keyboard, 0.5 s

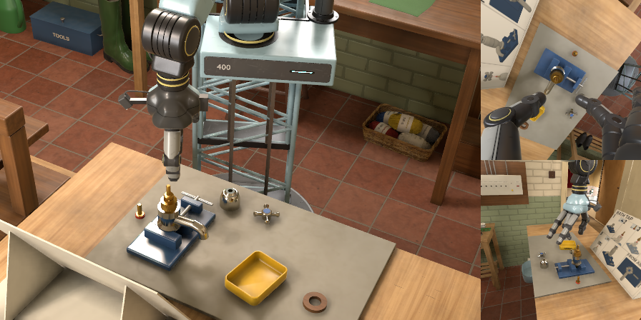R -94 922 1151, 1 100 0, 2 0 100, 54, tips 0 -40 175, 30 124 157, 0 38 178, -30 124 157. Base. Camera 1144, 2 63 78, 100 -4 0

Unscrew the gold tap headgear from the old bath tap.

> a10 f26 s9 e18
